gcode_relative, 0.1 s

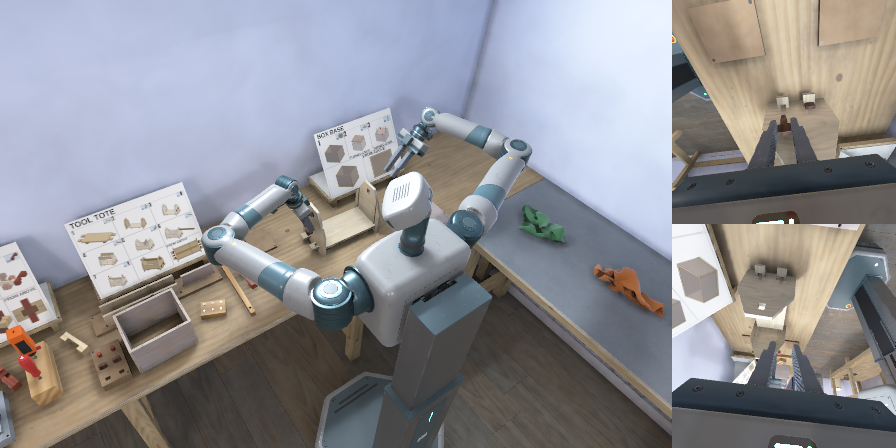R 552 -374 1181, 3 64 -77, -100 5 0, 30. L 605 -20 1020, -2 -33 -94, 100 -1 -2, 25. Base. Camera -495 649 2342, 57 -41 -71, -57 -82 3

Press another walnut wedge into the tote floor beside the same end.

T2 G91 G1 X0.0 Y-4.0 Z-13.6 A0.0 B0.0 C0.0 S0.0
